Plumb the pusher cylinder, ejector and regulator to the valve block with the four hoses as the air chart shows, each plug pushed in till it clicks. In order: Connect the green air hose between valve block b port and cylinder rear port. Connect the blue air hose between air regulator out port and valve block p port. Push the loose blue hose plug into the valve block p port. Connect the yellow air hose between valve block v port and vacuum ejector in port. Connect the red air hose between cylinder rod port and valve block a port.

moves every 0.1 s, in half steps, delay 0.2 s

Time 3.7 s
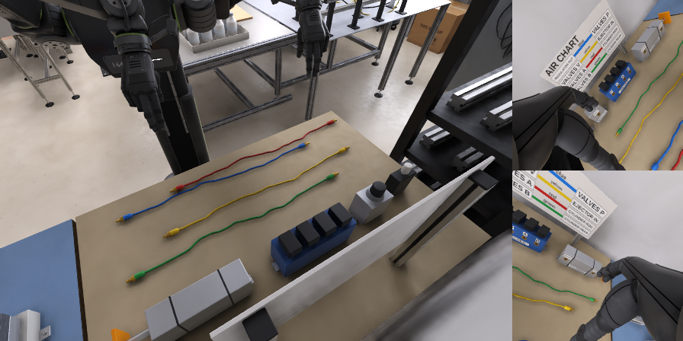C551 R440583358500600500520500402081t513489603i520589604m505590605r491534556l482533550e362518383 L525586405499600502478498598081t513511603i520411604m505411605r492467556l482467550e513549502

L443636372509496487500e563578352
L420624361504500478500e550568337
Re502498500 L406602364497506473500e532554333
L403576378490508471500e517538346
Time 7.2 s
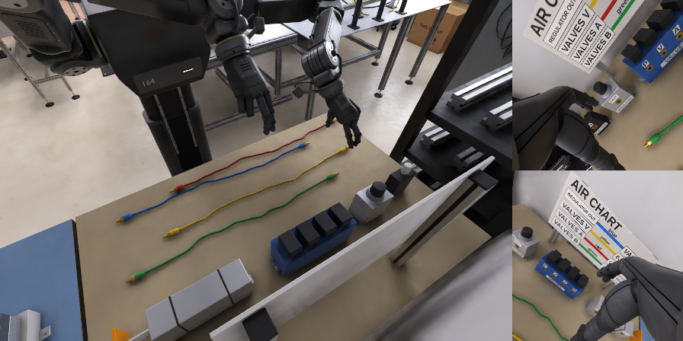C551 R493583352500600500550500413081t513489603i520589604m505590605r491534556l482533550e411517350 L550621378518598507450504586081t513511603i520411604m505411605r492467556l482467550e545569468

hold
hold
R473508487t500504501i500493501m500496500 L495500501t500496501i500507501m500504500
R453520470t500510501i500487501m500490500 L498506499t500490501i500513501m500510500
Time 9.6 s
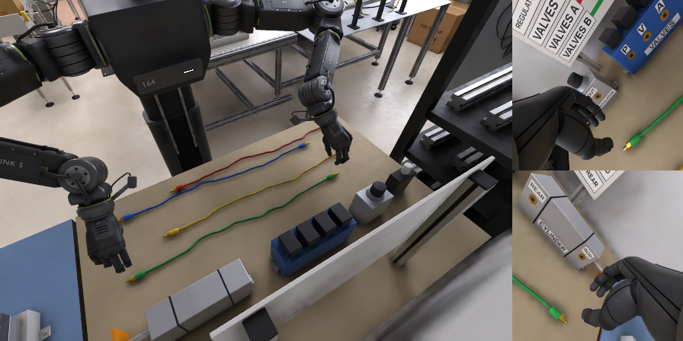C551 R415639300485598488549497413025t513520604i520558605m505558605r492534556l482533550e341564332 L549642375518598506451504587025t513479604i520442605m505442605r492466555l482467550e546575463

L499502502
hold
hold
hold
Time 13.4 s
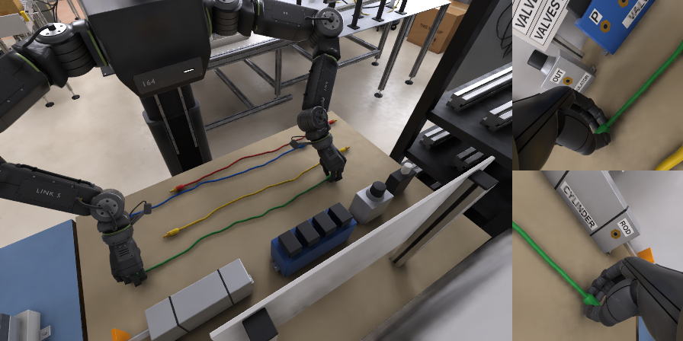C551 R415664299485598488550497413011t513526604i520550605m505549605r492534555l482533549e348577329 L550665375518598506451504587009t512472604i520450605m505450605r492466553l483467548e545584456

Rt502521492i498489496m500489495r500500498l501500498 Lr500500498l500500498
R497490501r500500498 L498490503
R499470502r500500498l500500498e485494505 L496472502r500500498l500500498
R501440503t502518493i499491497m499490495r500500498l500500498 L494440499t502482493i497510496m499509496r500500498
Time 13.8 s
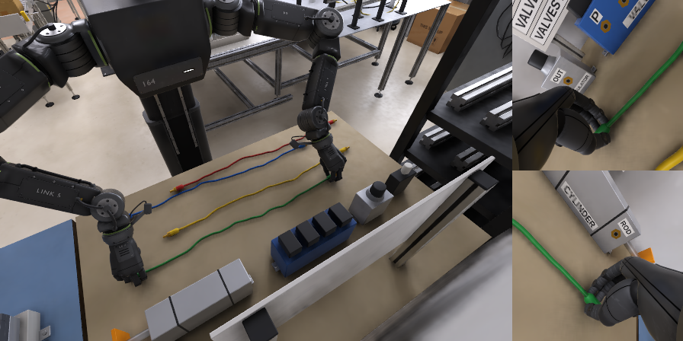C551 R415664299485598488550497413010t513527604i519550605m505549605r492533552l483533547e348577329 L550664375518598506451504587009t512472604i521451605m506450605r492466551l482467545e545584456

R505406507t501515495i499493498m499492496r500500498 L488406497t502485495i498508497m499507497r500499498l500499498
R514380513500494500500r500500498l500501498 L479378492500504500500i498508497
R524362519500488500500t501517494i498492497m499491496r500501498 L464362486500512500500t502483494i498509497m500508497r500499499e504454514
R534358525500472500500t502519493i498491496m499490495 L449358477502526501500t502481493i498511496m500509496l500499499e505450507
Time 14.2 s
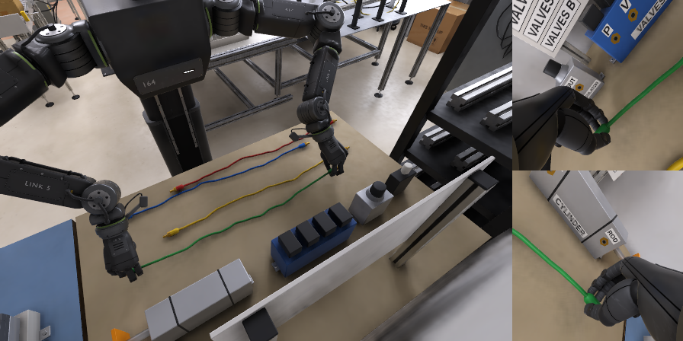C551 R416654300485598488550497413010t513527604i520550605m505549605r492533550l482533545e345575331 L549654374519598506451504587009t512472604i520450605m505450605r492466548l482466543e546581459

R545364533499454502500t502521492i498489496m499489495r500501499l500501499 L432364470502546501500t502479491m499510495r500499499
R554380538500438500500 L422380464503562499500
R556400542500428500500r500501499e493456508 L415398462500574500500
R557418540500424500500l500501500 L415418460500578500500i497511495
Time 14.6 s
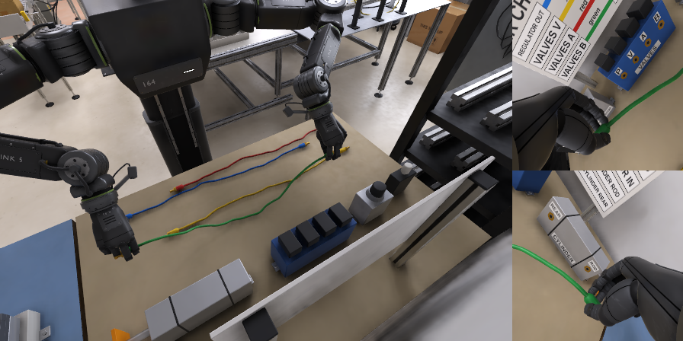C551 R422631304487598485564497423010t513527604i519550605m504548605r492534548l482534543e340566333 L541631370519598503466503594009t512472604i521451605m505450605r492465547l482465542e547573461

R559436541500422500500 L415434460499578502500t503479492m500511495
R560450540501422498500 L416450458499578502500
R561462538501422498500t501521492r499501499 L417462456499578502500
R560472535501422498500 L417474456499580502500
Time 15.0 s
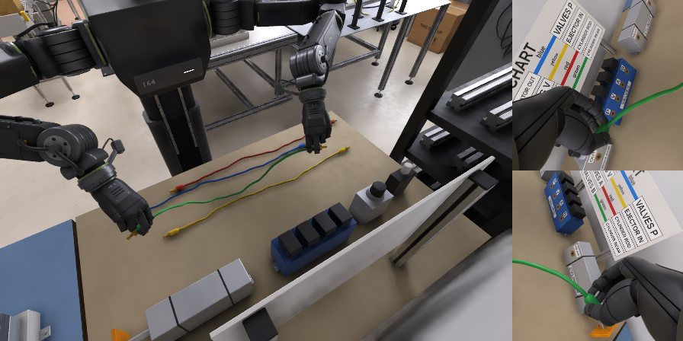C551 R432618310494598481590498457010t513527604i519550605m504548605r492535547l482535543e339560334 L527618363519598496509503600008t512472604i521451605m504450605r492464547l482465542e547569459

R560484535501422498500 L418484454499580502500
R563496535501422498500 L419496453497578501500
R565508531502422497500 L419508448497578501500e492506410
R570528527502424497500 L419528444499576502500e485518399
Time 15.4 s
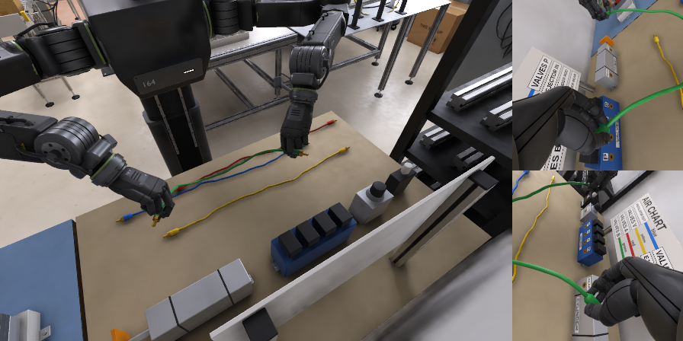C551 R442614316502598481600498501010t512527604i519549605m504548605r491536547l482535543e344556332 L513614356515598488552502585008t512472604i521451605m504451605r492464547l482465542e547567450

R575552523502430497500 L420552435499572502500e476530386
R577582515501444498500 L429580431499556502500
R572610503499466497500 L444610430497534501500
R561628491e583574484 L465626438
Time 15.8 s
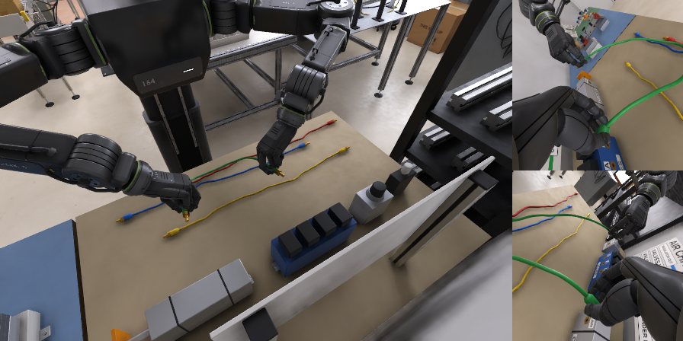C551 R454620320510598484591497542010t512527604i519549605m504548605r491536547l482535543e356559326 L500620345508598483583503556008t512472604i521451605m504451605r492464547l482465542e545569434

R544632484e570576492 L484630449
R529618482e554572499 L498616464
R517594482e540560503 L505594475
R510564487 L506564485
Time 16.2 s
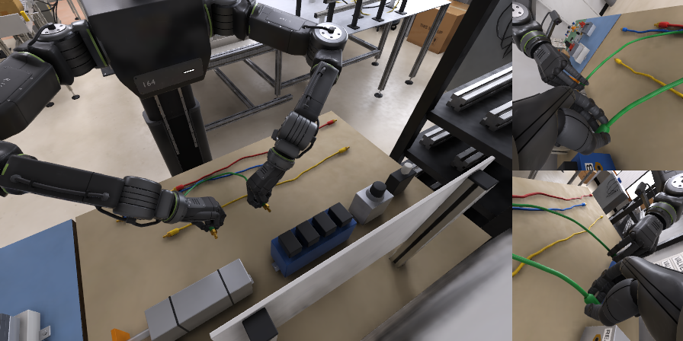C551 R464640318512598486586497552010t512527604i519549605m504548605r491536547l482535543e370570323 L494640335506598482589503546008t512472604i521451605m504451605r492464547l482465542e539580420

hold
L502514501
R499502502t499515495i500493497m501492496 Lt502484495i498508498m501508497
hold
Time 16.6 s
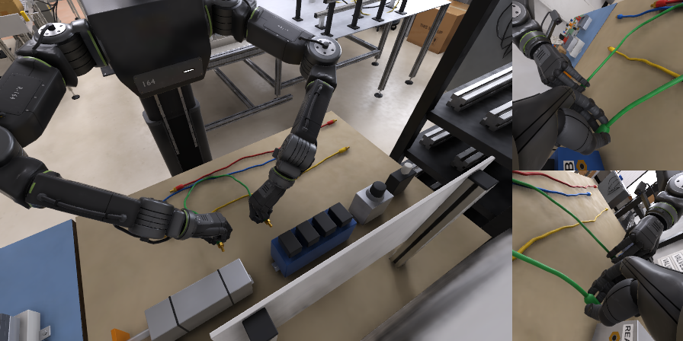C551 R466651316513598486586497551010t512527604i519549605m504548605r491536547l482535543e375578323 L495651332506598481588504547008t512472604i521451605m504451605r492464547l482465542e536587416

hold
Rt501515495i499495498 Lt502484494
hold
L499498502
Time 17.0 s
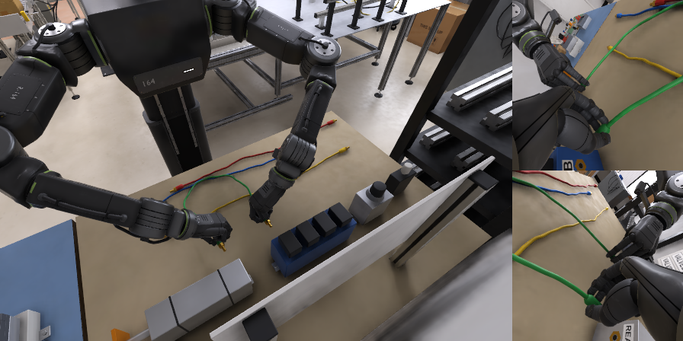C551 R466651316513598485586497551010t510526604i520548605m505549605r491536547l482535543e375578323 L495651332506598481588503547009t512472605i521451606m506450606r492464547l482465542e536587416

hold
R499498502 L500498500
R501504494500504500500 L505504496502500501500
R506512482500508500500 L512510488503502502500
R512514472500514500500t503515495 L519514479507502504500
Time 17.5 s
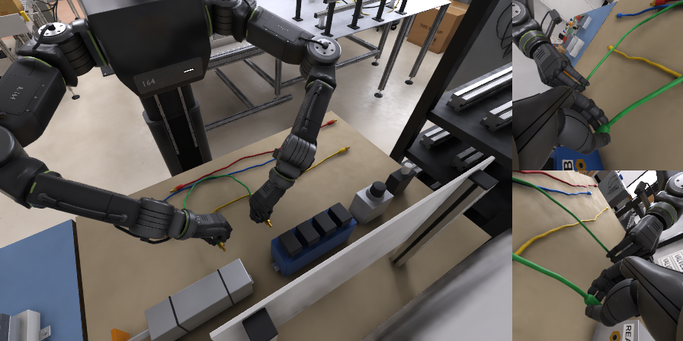C551 R466651316513598485586497551010t511527604i520549605m505549605r491536547l482535543e375578323 L495651332506598481588503547009t512472604i521451606m506450606r492464547l482465542e536587416

R517514463500516500500 L523512469507502504500t502483494i497509497m499509496
R517508463500514500500 L521506468t502481493i497510496m499510495
R515502470t502516494i499494498m500491495 L515502474503500502500t503479491i497512495
R508500482 L508500486t503478491m499511495
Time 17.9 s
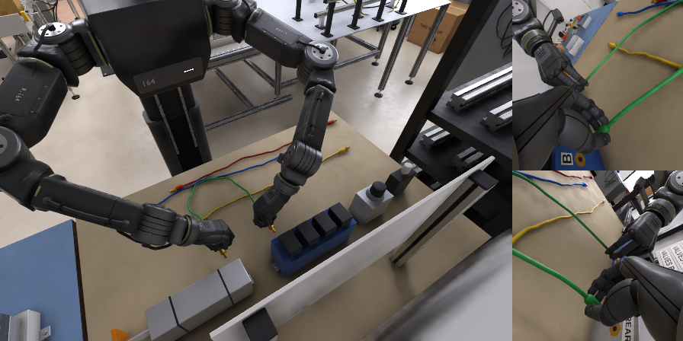C551 R468653312512598485589497546010t512527604i520549605m505549605r491536547l482535543e378580323 L498653328504599484589504546009t512472604i521451606m506450606r492464547l482465542e533589413

Rt502515495m499491496
Lt502484494i498509496m500508496
Rm499491496 Li498509497
hold
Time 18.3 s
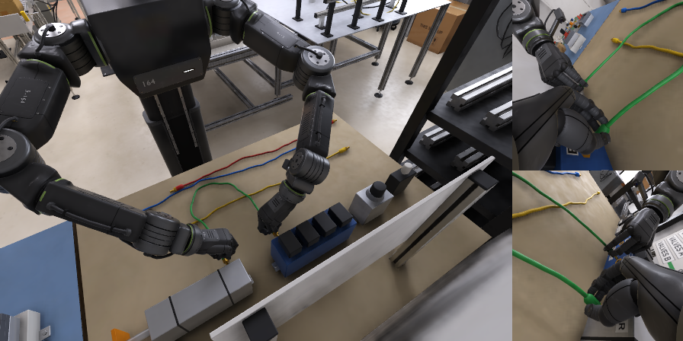C551 R469654307511598485590497543010t512527604i520549605m506549605r491536547l482535543e380582324 L500654325503599486589504546008t512472604i520451606m504451605r492464547l482465542e531590410

Lm500507497
hold
R502496501 L500498500
R504496500 L499498497
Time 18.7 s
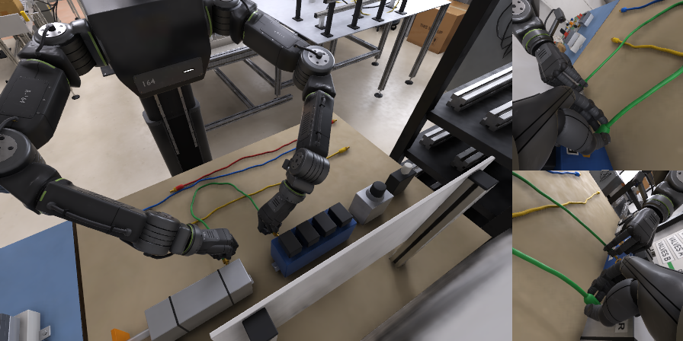C551 R470654307511598484590497542010t512527604i520549605m505549605r491536547l482535543e380582324 L500654325503599486589504546009t512472604i520451606m505451605r492464547l482465542e531591410

R506496501 L498500496
hold
R502498501
hold
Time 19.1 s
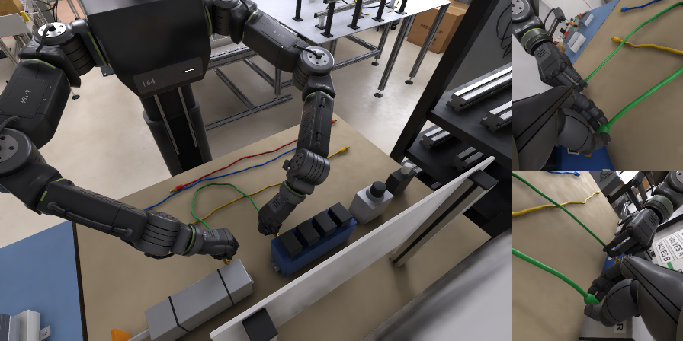C551 R470654307511598484590497543010t512527604i520549605m505549605r491536547l482535543e381582324 L500654324503599486589504546009t512472604i520451606m505451605r492464547l482465542e530591410

Lt501484495
hold
hold
R500498500 L500496500
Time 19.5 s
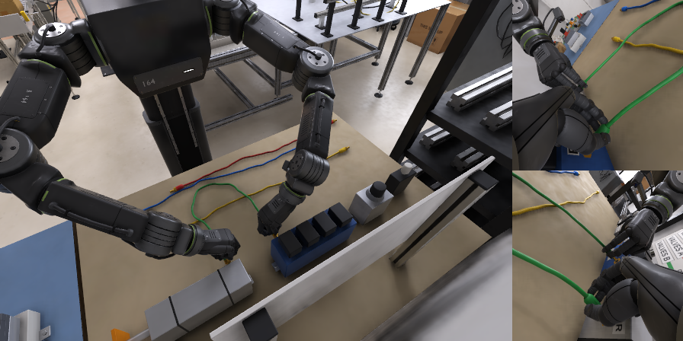C551 R471654307511598484590497543010t512527604i520549605m505549605r491536547l482535543e381582324 L500654324503599486589504546009t512472604i520451606m505451605r492464547l482465542e530591409

R499498497 L501496498
R500498496 L502496497
R501500494500498500500 L504498493500502500500
R502498492500492500500 L507498492500508500500
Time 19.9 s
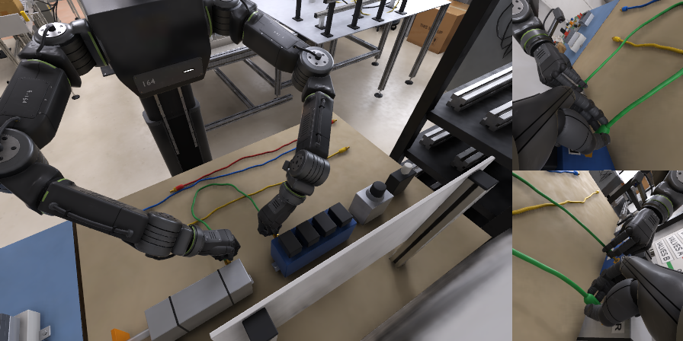C551 R471654306511598484590497542010t512527604i520549605m505549605r491536547l482535543e381582324 L500654324503599486589504546009t511472605i520451606m505451605r492464547l482465542e530591409

R501498491500486500500 L507498495500514500500
R499498495500486500500 L506498497
Rt502518494i498493498m499490495 L504498498500508500500t501481493m499508496
Rt502520493i498492497m499489494 Lt501479492i498511496m499510496
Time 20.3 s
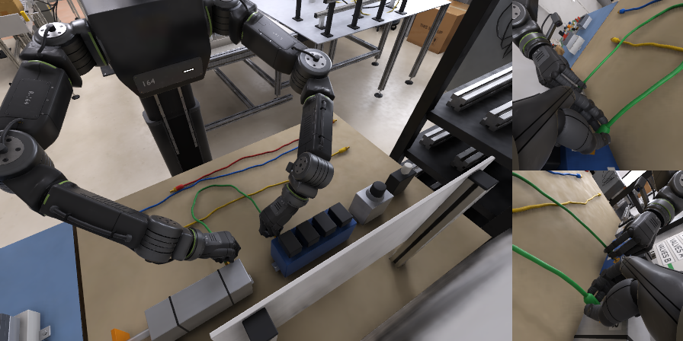C551 R471654305512598485588497547010t513527604i520549605m505549605r491536547l482535543e382583324 L501654323502599486591504542009t512472605i520451606m505451605r492464547l482465542e528591407

R501498498t502521492i498490497m499488494 Lt501478491i498512495m499511495
Ri499490496
hold
Rt503529486i498486494m500484491 Lt504469485i496517493m500516492l500500501
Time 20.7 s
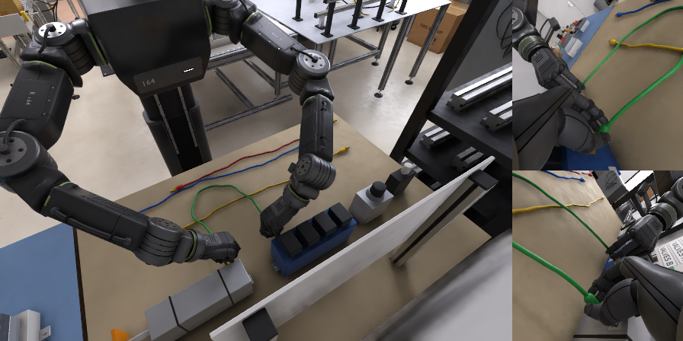C551 R471654305512598486587497549010t513527604i519550605m504549605r491536547l482535543e383584324 L501654323502599486592504539008t512472604i520451606m504451606r492464547l482465542e527592406

Rt505541475i496479490m500478486 Lt507458472i495524487m500522486
R499500497498500499500t506541473i496479489m499478485 L504498498t507458471i495525487
R501500491495496497500t504539477i496480490m497479487 L507500495495504497500t507458471
R502502485491492495500t505541473i496478489m498477485 L512500491491508495500m498523486
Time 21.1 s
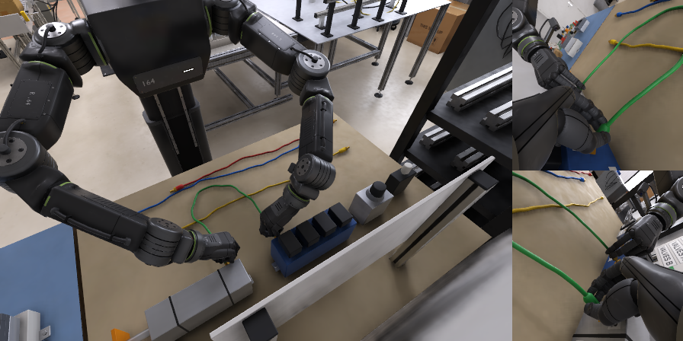C551 R471653305512598485587497549008t513528604i520549605m506548605r491536547l482535543e383584324 L501654322502599486592504539007t513471604i519450606m506451605r492464547l481465543e527592406

R502502480490488494500 L514502487488512493500
R504504477488488493500 L516502484488512493500
R504504477488488493500 L516502484488512493500
R505502475488490493500 L517502482488510493500t505458471i493527486m497524485
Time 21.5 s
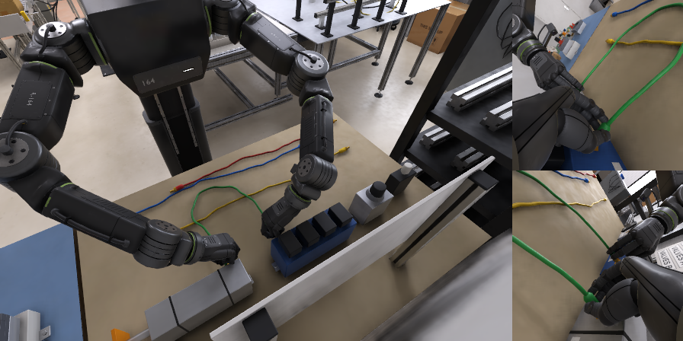C551 R471654303515597482584497554008t514529604i520549605m505548605r491536547l482535543e383586325 L502654322503598482594503534007t514470604i522450606m506451606r492464547l481465543e527592406

R506504474490492494500 L518504481490508494500
R509504473492494493500t505540473i496476488m498477486 L518504481491506495500
R507504472494496494500 L518506481493504496500
L516504484495502497500
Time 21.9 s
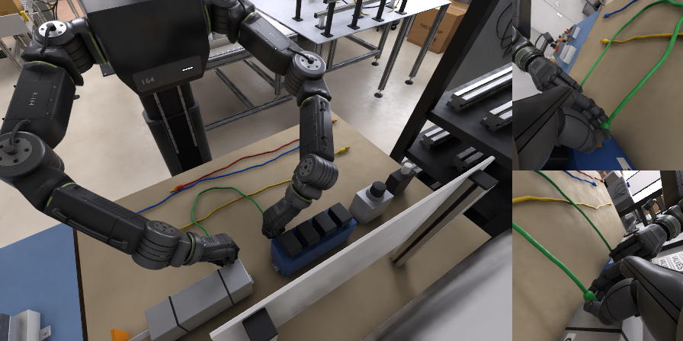C551 R471654303520595478580497560008t516530603i520551606m505549605r491536547l482535543e384588325 L504654321505597476596502528007t515468604i522448607m506450606r492464547l481465543e525593405

R504504477497500498500 L516504484
L516504484497500498500e500494496
Re506492497
hold
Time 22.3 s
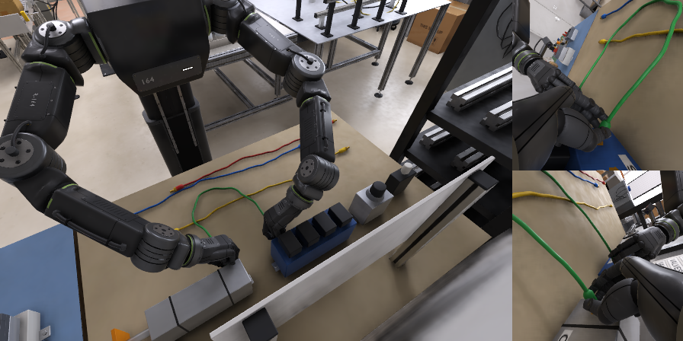C551 R472654302523595477578496562007t517531603i520552606m506549606r491536547l482535543e384589326 L504654320505596474597502526007t517467603i522447607m506449607r492464547l481465543e525593405

hold
hold
hold
R503504488 L508504491
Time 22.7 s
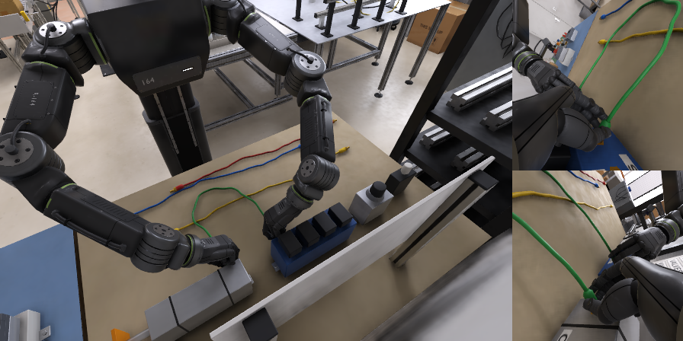C551 R472654302523594477578496562007t518531603i520552606m506549606r491536547l482535543e384588325 L504653320505596473597502525006t517467603i523446607m506449607r492464547l481465543e525593404

R500502496 L502502497
R498500503 L498500503
R495500509 L493498508
R494500510 L493498508
R495498509
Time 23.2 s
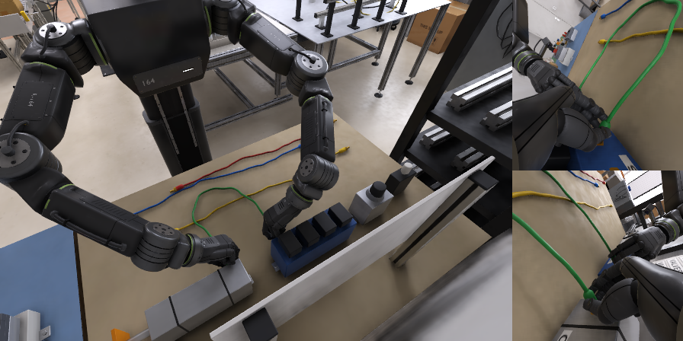C551 R472654302523594476579497562007t517531603i520552606m506549606r491536547l482535543e383587325 L504654320505596473597502525006t517467603i522447607m506449607r492464547l481465543e527592406

hold
Lt504462474i493528486m498524485l500500499
Lt502468481i494525489m498521488r499499499
Lt502469483i494523490m498520489
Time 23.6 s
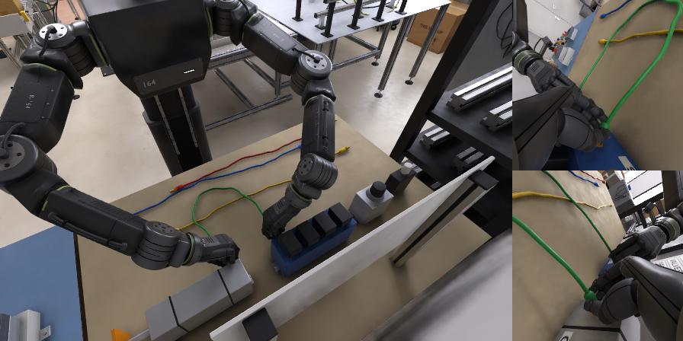C551 R472654302523594476579497561008t516530603i519551606m505549606r491536547l482535543e381586324 L503654321505596473597502526006t515468604i521448607m506450606r492464547l481465543e528592408

R493492508t502522490i498487495m499488494 L496492507t502472486i495521492m499517491r499500500l500500501
R489482510t501500500i500499500m500499500 L496480511t500486494i496509496m499507495r500500503l501501503
R478466515500502500500t500499500i500501500m500501500 L498466524500498500500t498503499i496497498m499495498r501502506l501502506
R457450519500506500500t501499500i500502500m501501500 L502450540500494500500t498509500i498491499m500491499r500502504l501502506
